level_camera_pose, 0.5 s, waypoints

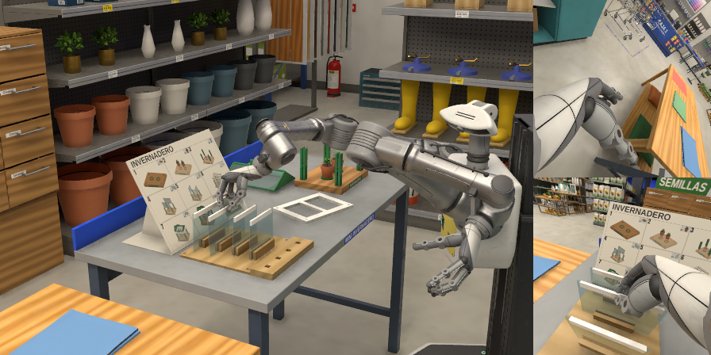R -120 742 1909, -28 89 -35, -86 -8 50, 0, tips 18 45 131, 24 60 133, 7 60 133, -11 44 66. L 359 709 1457, -93 36 4, -13 -43 89, 104, tips 9 10 133, 25 -112 135, 6 -113 135, -11 -113 131. Base. Camera 865, 0 32 95, 100 1 0
R470685727472589465414492550000t500500500i500500500m500500500r500500500 L590677614407536504487457589104t500500500i500500500m500500500r500500500 B500500500

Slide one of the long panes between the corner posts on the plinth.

R472674731472589464414493550000t507547465i496476488m498477486r500502495 L590677614407536503487457589104
